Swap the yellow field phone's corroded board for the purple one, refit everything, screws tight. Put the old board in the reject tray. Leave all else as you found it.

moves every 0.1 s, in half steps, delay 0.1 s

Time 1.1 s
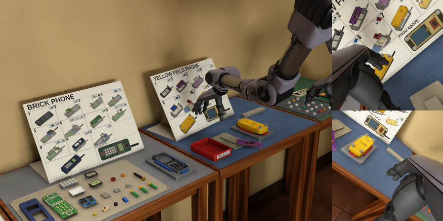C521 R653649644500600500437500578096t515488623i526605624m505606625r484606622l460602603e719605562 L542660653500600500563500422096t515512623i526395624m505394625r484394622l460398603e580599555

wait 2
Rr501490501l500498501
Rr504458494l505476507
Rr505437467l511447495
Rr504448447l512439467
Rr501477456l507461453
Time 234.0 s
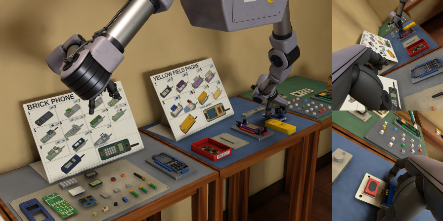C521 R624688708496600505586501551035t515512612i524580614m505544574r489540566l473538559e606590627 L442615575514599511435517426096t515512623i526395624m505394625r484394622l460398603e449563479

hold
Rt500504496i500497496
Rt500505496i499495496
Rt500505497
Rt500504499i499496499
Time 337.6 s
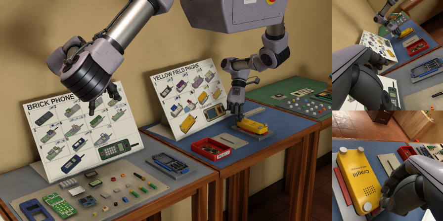C521 R576674677501600501462501408006t515536624i521559625m505556625r489540563l473538557e599591633 L442616575514598511435517426096t515512623i526395624m505394625r484394622l460398603e449564479

R499498498499614503500t501511496i500494498m500495498r500500497l500500498
R497498499499610503500r500501497l500500498
R498498501502610504500l500501498
R498500501502612504500r500501498l500501498
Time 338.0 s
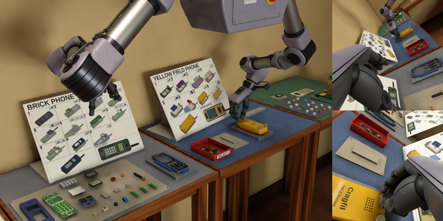C521 R576674677501600500403501476006t514536624i521558625m505555625r488541559l473538554e625586622 L442616575514598511435517426096t515512623i526395624m505394625r484394622l460398603e449564479

R498500501501608502500
R498498501503604501500m500496498r500501498l500501498
R498498501503596501500
R498498501503588501500
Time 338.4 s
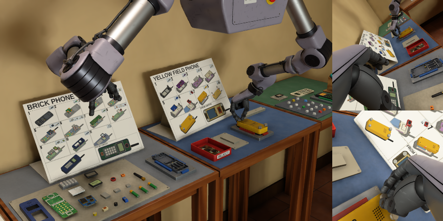C521 R576674677500600499414501551006t514536624i521558625m505556625r488542556l472539552e630586605 L442616574514598511435517426096t515512623i526395624m505394625r484394622l460398603e449564479

R496498502504586500500
R496500502504586500500
R496500502502582499500
R497498503502586499500
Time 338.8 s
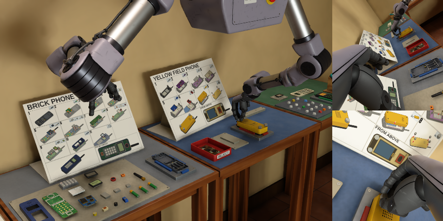C521 R576674677499600499454501589006t514536624i521558625m505555625r488542556l472539551e623590593 L442616574514599511435517426096t515512623i526395624m505394625r484394622l460398603e449564479

R499500503504592498500
R499500503502600499500
R499498503501606497500
R500498504501608497500
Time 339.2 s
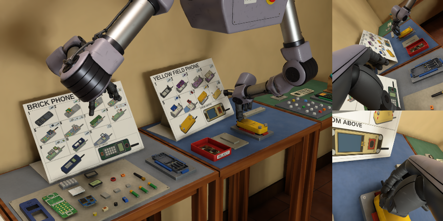C521 R576674677499600499534501594006t514536624i521558625m505555625r488542556l472539551e605596588 L442616574513599511435517426096t515512623i526395624m505394625r484394622l460398603e449564479

R502500504501610497500
R501500502499608498500
R501498502499610498500
R503498501499610498500
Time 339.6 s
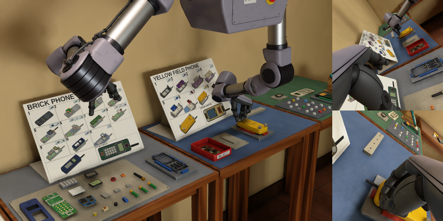C521 R576674677498600501592501539006t514535624i521557625m505555625r488542556l472539551e589599598 L442616575513599511435517426096t515512623i526395624m505394625r484394622l460398603e449564479

R503498501497610499500
R503498501497608499500
R502500499497612499500t503512497m500497499r500501499l500501499
R502500499497596499500
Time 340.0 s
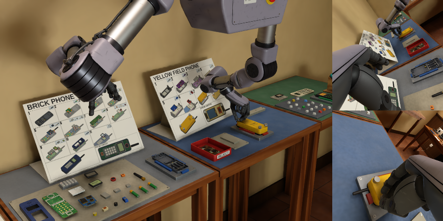C521 R576675677499600502591502458006t514535624i521557625m505555625r488542556l472540551e581597617 L442616575513599511435517426096t515512623i526395624m505394625r484394622l460398603e449564479

R502498499496550500500
hold
R502500499497502499500
hold
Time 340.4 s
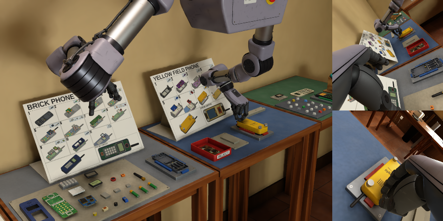C521 R576674677499600501579501439006t515535624i521558625m505555625r488543555l472540550e581596622 L442616575514599511435517426096t515512623i526395624m505394625r484394622l460398603e449564479

hold
R502500499500494500500t501507498i500497499m500498499
R502498499500482500500t500501500i500499500m500499500
R502498499500446500500t500499500i500501500m500501500
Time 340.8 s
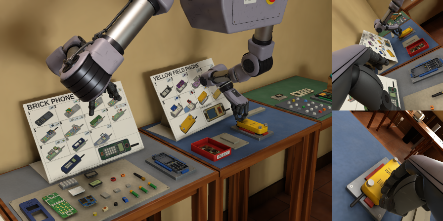C521 R576674677500600500582500443007t515535625i521558625m505555625r488543555l472540550e581596621 L442616575514599511435517426096t515512623i526395624m505394625r484394622l460398603e449564479

R500498500500408500500
R498498501500390500500t500499500i500501500m500502500
R498498501502386499500i500502500
R498498501502386499500t500496500i500504500m500505500
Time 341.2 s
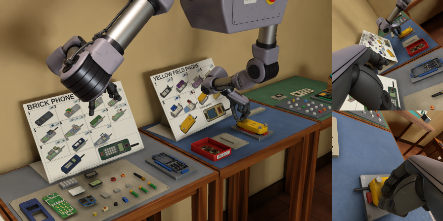C521 R576674677499600499600501505010t515533625i522559625m505557625r488543555l472540550e583598609 L442616575514599511435517426096t515512623i526395624m505394625r484394622l460398603e449564479

R497500499502384499500i500504500m500508500r500498504l500498504
R498500501503386501500m500506500r500497506l500499504
R500500500501386502500r500498508l500499505
R502498499501384502500l500499505
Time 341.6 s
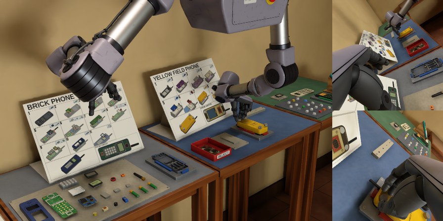C521 R576674677501600499561500579019t515530625i522563625m505564625r489540560l473539554e595598592 L442616575514599511435517426096t515512623i526395624m505394625r484394622l460398603e449564479

R499498498501386502500r500500504
R499498498501392502500r500500503l500499503
R500498500502402504500
R501498502500412504500t500501500l500500501
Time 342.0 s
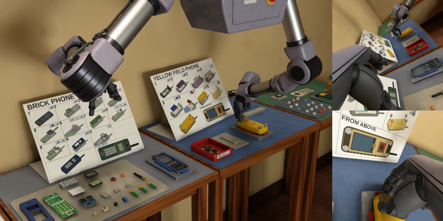C521 R576674677501600500476501597019t515529625i522563625m505564625r489540566l473538559e617592588 L442616575514598511435517426096t515512623i526395624m505394625r484394622l460398603e449564479

R501500502499414503500l500500501
R499498503499414503500
R498498501499414503500
R498498501499414503500
